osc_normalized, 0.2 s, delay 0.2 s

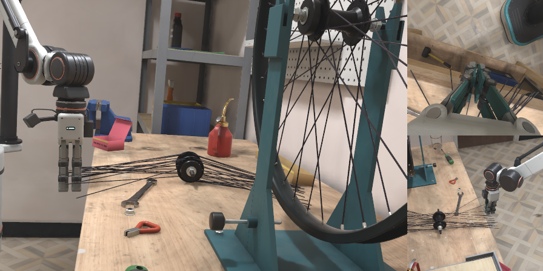R 564 -30 -5, 3 1 -100, -75 66 -2, 5. Camera 1302 -673 275, -52 84 -15, 84 54 10

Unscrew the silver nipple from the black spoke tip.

[0.004, 0.000, 0.001, -0.190, -0.225, -0.053, 1.00]
